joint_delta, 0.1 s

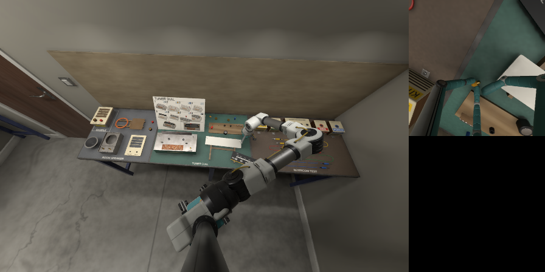R joints 41 106 -78 98 -93 48 126, 280 -644 12, 6 -16 -99, 62 78 -9, 14, tips 0 -11 200, 14 8 146, -11 7 200. Torso joints 436. Base. Head -35 62. Camera 31 -49 1080, 38 -26 -89, -57 -82 0

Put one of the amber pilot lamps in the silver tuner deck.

R500500500499500500499486t500503499i500500501m503495499 E501500
